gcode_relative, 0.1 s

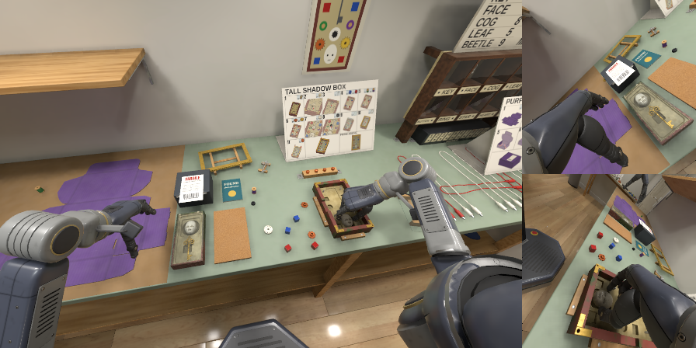R 405 -352 33, 1 3 -100, 17 98 3, 21, tips 15 23 124, 15 73 125, 7 45 62, -10 42 56, -22 42 51. L 408 249 132, 0 0 -100, -99 14 0, 96, tips 15 12 123, 21 -106 124, 4 -106 125, -13 -107 122, -28 -104 102. Base. Camera 111 -13 621, 67 -11 -73, -17 -99 0

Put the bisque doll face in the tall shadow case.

T1 G91 G1 X0.1 Y0.0 Z5.1 A0.0 B0.0 C0.0 S26.8
T1 M100 (thumb) 0.0 -1.3 0.5
